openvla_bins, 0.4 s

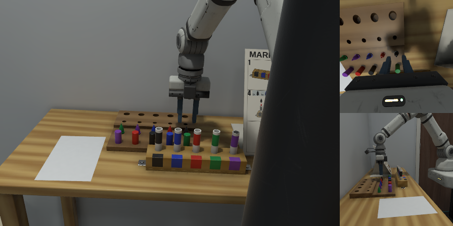R 50 15 887, -4 91 42, 100 4 0, 30. Base. Camera 463, 4 -90 -43

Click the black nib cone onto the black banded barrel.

127 129 129 128 128 128 70 128 128 128
